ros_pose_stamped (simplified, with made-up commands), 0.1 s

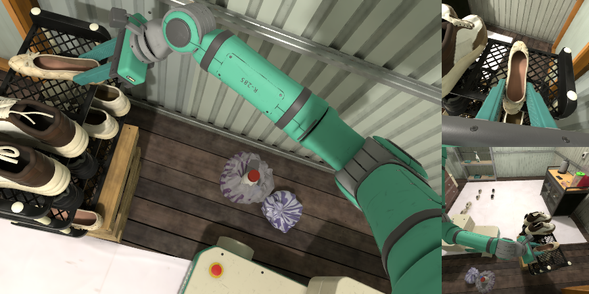R 547 -322 711, 71 23 -67, 32 -95 0, 39. Camera 235 -17 1355, -2 -39 -92, -91 -38 18
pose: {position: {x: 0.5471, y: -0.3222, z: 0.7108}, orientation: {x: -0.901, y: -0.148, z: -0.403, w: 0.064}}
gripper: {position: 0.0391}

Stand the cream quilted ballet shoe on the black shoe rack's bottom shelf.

pose: {position: {x: 0.5420, y: -0.3252, z: 0.7184}, orientation: {x: -0.901, y: -0.148, z: -0.401, w: 0.065}}
gripper: {position: 0.0294}
